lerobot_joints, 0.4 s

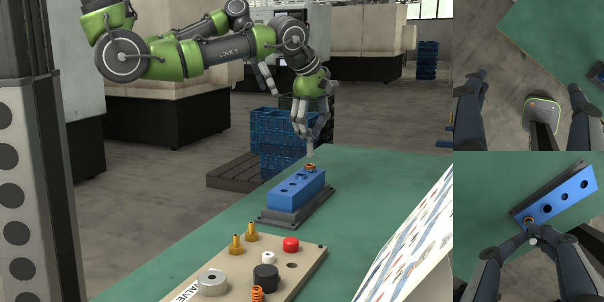R joints -14 9 92 11 -62 162, 570 -77 153, 0 0 -100, -86 -50 0, 0, tips 0 -8 145, 12 9 147, -12 9 147. L joints 12 -4 116 40 -95 84, 507 237 219, 37 7 -93, 8 -100 -4, 126, tips 0 75 145, 12 -74 147, -12 -74 147. Torso joints 831. Base. Camera 376 -1107 397, 0 97 -26, 100 -1 -3
{"right_j1.pos": -14.2, "right_j2.pos": 9.0, "right_j3.pos": 92.0, "right_j4.pos": 11.5, "right_j5.pos": -62.4, "right_j6.pos": 162.2, "right_grip.pos": 0, "right_thumb_x.pos": 0.0, "right_thumb_y.pos": -8.0, "right_thumb_z.pos": 145.2, "right_index_x.pos": 11.5, "right_index_y.pos": 8.9, "right_index_z.pos": 146.5, "right_middle_x.pos": -11.5, "right_middle_y.pos": 9.3, "right_middle_z.pos": 146.7, "left_j1.pos": 11.8, "left_j2.pos": -4.1, "left_j3.pos": 116.0, "left_j4.pos": 40.1, "left_j5.pos": -94.5, "left_j6.pos": 84.1, "left_grip.pos": 100, "left_thumb_x.pos": 0.0, "left_thumb_y.pos": 75.2, "left_thumb_z.pos": 145.4, "left_index_x.pos": 11.5, "left_index_y.pos": -74.1, "left_index_z.pos": 146.5, "left_middle_x.pos": -11.5, "left_middle_y.pos": -74.1, "left_middle_z.pos": 146.5, "t1.pos": 831.5, "forward.pos": 0.0, "left.pos": 0.0, "turn_left.pos": 0.0}

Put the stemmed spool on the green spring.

{"right_j1.pos": -14.6, "right_j2.pos": 9.1, "right_j3.pos": 90.4, "right_j4.pos": 11.5, "right_j5.pos": -60.7, "right_j6.pos": 162.2, "right_grip.pos": 0, "right_thumb_x.pos": 0.0, "right_thumb_y.pos": -4.4, "right_thumb_z.pos": 143.7, "right_index_x.pos": 11.5, "right_index_y.pos": 5.8, "right_index_z.pos": 145.7, "right_middle_x.pos": -11.5, "right_middle_y.pos": 6.5, "right_middle_z.pos": 145.4, "left_j1.pos": 11.8, "left_j2.pos": -4.1, "left_j3.pos": 116.0, "left_j4.pos": 40.1, "left_j5.pos": -94.5, "left_j6.pos": 84.1, "left_grip.pos": 100, "left_thumb_x.pos": 0.0, "left_thumb_y.pos": 75.2, "left_thumb_z.pos": 145.4, "left_index_x.pos": 11.5, "left_index_y.pos": -74.1, "left_index_z.pos": 146.5, "left_middle_x.pos": -11.5, "left_middle_y.pos": -74.1, "left_middle_z.pos": 146.5, "t1.pos": 831.5, "forward.pos": 0.0, "left.pos": -0.2, "turn_left.pos": 0.0}
